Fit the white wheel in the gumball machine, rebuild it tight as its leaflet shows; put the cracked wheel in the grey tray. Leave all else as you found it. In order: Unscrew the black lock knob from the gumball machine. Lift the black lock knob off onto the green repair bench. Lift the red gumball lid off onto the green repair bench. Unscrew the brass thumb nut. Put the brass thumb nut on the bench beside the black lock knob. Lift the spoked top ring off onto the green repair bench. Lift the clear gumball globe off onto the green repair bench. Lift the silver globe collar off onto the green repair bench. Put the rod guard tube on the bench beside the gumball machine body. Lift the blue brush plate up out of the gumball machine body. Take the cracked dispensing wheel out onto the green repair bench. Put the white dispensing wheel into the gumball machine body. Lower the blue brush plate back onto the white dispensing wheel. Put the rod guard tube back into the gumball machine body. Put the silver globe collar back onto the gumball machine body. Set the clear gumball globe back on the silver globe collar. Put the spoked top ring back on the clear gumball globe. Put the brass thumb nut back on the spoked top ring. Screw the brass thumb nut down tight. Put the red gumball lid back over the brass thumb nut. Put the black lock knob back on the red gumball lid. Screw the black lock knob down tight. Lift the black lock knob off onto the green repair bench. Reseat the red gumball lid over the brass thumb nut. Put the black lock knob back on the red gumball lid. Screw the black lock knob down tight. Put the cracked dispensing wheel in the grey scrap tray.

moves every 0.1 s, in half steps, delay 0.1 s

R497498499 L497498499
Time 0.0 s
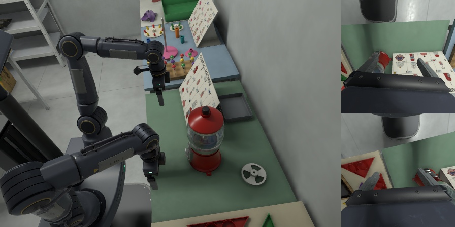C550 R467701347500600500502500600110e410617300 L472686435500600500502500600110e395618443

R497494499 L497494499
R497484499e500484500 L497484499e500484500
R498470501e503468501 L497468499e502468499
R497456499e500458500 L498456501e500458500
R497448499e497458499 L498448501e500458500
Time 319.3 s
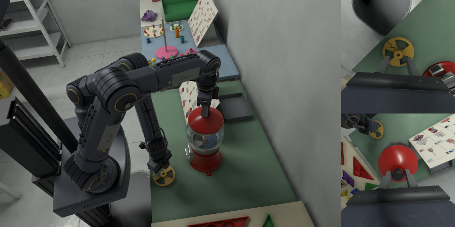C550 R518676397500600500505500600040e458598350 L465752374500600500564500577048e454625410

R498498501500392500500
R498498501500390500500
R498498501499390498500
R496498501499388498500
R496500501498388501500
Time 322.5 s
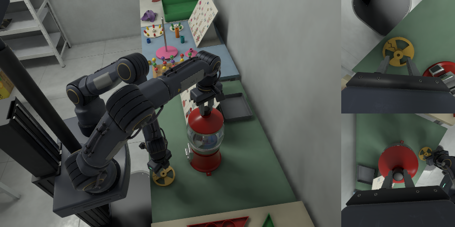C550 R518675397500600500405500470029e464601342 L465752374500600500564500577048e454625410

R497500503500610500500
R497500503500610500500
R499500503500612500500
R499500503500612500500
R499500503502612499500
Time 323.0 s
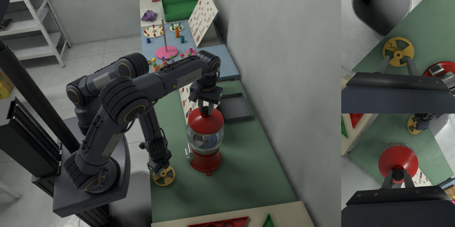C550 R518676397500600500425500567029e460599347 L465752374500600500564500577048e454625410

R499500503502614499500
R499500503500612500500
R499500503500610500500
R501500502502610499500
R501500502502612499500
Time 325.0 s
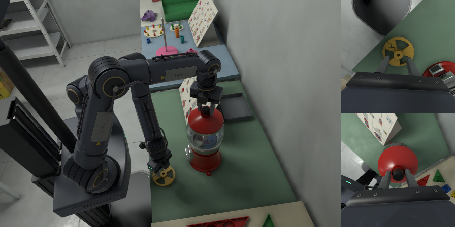C550 R518676397500600500597500474041e450597362 L465752374500600500564500577048e454625410

R498498501500388500500
R497498499500388500500
R496498499500388500500
R496498501500390500500
R498498501500388500500
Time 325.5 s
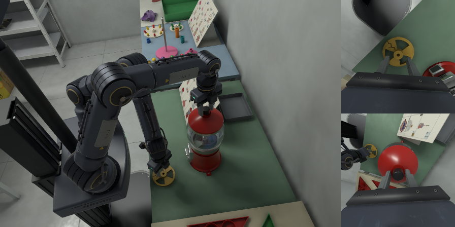C550 R518676397500600500577500564041e454597356 L465752374500600500564500577048e454625410

R498498501500390500500
R498498501500388500500
R498498501500390500500
R496500501500390500500
R496500501499390498500
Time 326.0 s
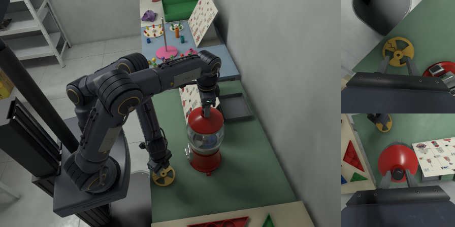C550 R518676397500600500475500597041e459598349 L465752374500600500564500577048e454625410

R498498501499388498500
R498498501500388500500
R498498501500390500500
R498500501500390500500
R496500501500386500500
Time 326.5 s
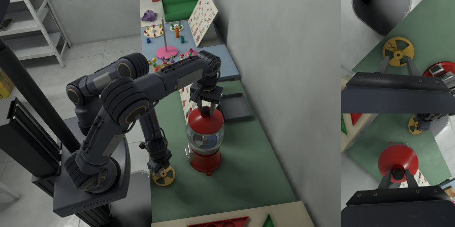C550 R518676397500600500403500526041e463600344 L465752374500600500564500577048e454625410

R496498501500390500500
R496498501499390498500
R498498501499388498500
R498500501500388500500
R498500501500390500500
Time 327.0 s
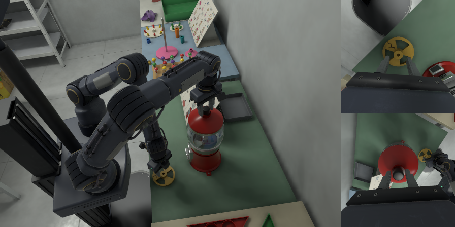C550 R518676397500600500430500429041e467603339 L465752374500600500564500577048e454625410

R496498501499390498500
R496498501499388498500
R498498501500390500500
R498498501500396500478
R498500501500436500500
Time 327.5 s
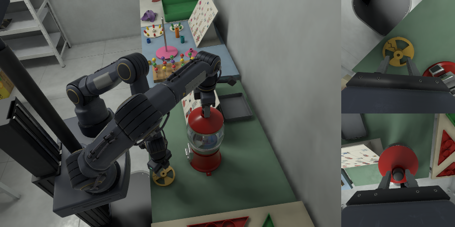C550 R518676397500600500524500403041e470606336 L465752374500600500564500577048e454625410

hold
R496498501
hold
hold
hold
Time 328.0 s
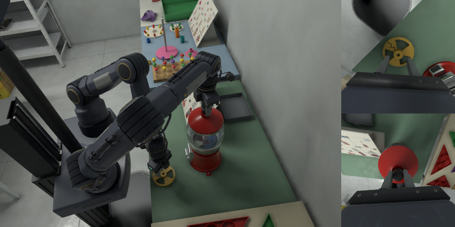C550 R518676397500600500532500405029e471607335 L465752374500600500564500577048e454625410

hold
R496498501500546500500
R496498501500592500500
R496498501500610500500
R496498501500610500500
R496498501500610500500
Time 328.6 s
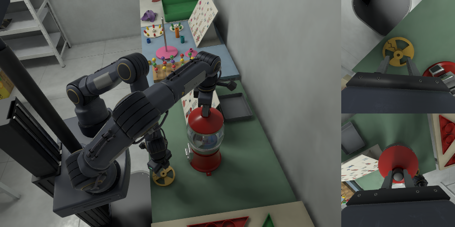C550 R518676397500600500468500405029e469605337 L465752374500600500564500577048e454625410

R496498501500612500500
R497498503500612500500
R497498503500610500500
R497498503500612500500
R497498503500612500500
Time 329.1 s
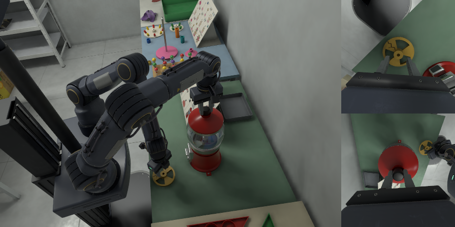C550 R518676397500600500401500490029e464601343 L465752374500600500564500577048e454625410

R499498503500612500500
R499498503500610500500
R499498503500612500500
R499498503500612500500
R499498503500612500500
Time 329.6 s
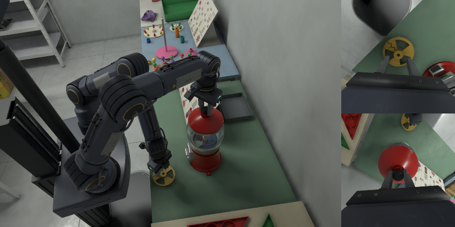C550 R518676397500600500441500581029e460599348 L465752374500600500564500577048e454625410

R499498503502612499500
R499498503502612499500
R499498503502612499500
R499498503502614499500
R499498503502614499500
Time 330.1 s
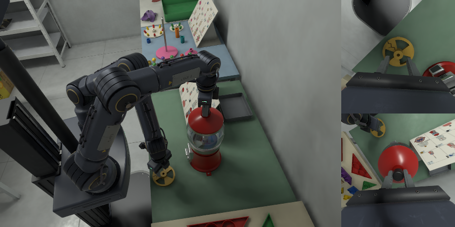C550 R518676397500600500540500592029e456597353 L465752374500600500564500577048e454625410

R498498501502612499500
R498498501500610500500
R498498501500612500500
R498498501499612498500
R498498501499610498500
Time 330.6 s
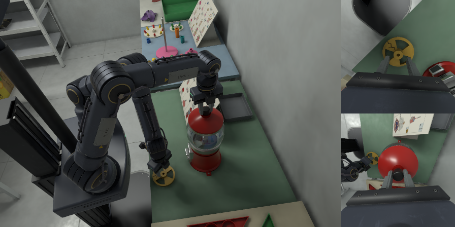C550 R518676397500600500599500510029e452597360 L465752374500600500564500577048e454625410

R498498501500610500500
R498498501500610500500
R498498501500602500511
R498498501499564498500
R498498501500514500500
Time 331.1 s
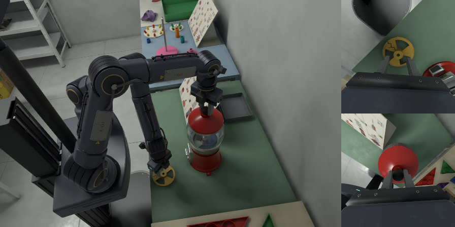C550 R518676397500600500570500429029e448597366 L465752374500600500564500577048e454625410

R498498501500456500500
R497500499499414498500
R496500499499394498500
R496498501500390500500
R498498501500392500500
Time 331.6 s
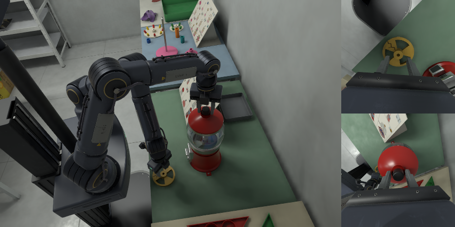C550 R518676397500600500600500494040e451597361 L465752374500600500564500577048e454625410

R498498501500390500500
R498498501500392500500
R498498501500390500500
R498498501500388500500
R496498501500390500500
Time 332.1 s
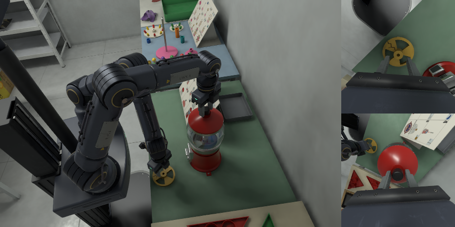C550 R518676397500600500556500583040e456597354 L465752374500600500564500577048e454625410

R496498499500392500500
R497500499500392500500
R498500501500392500500
R498498501499398498479
R496498501499438498500
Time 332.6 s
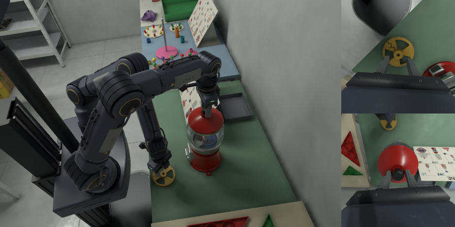C550 R518676397500600500460500592040e459598348 L465752374500600500564500577048e454625410

R496498501500480500500
hold
hold
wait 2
R498498501500542500500
R498500501500586500500
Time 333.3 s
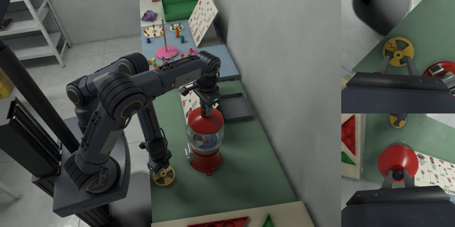C550 R518676397500600500463500593028e459598349 L465752374500600500564500577048e454625410

R498500501500602500500
R498500501500600500500
R498500501500604500500
R498500501500600500500
R498500501500602500500
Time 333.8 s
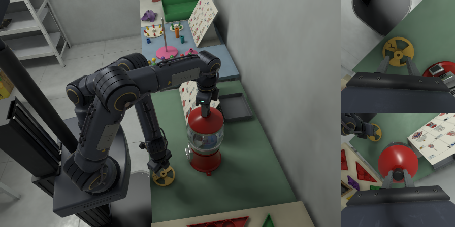C550 R518676397500600500555500584028e455597354 L465752374500600500564500577048e454625410

R498500501500596500500
R499500503500576500500
R499500503500552500500
R499500503500542500500
R498500501500540500500
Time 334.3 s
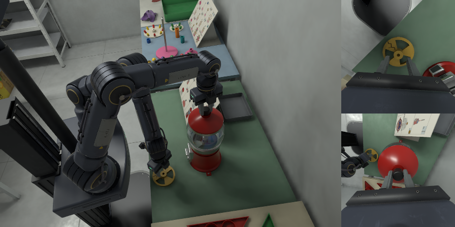C550 R518676397500600500594500534028e453597358 L465752374500600500564500577048e454625410

R498500501500540500500
R499500503500538500500
R499500503500530500500
R499500503500520500500
R499498503500516500500
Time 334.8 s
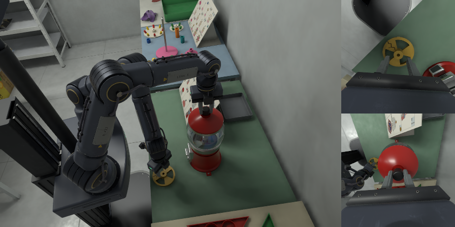C550 R518676397500600500600500506028e452597360 L465752374500600500564500577048e454625410

R499498503500516500500
R499498503500514500500
R499498503500514500500
R498498501500498500500
hold
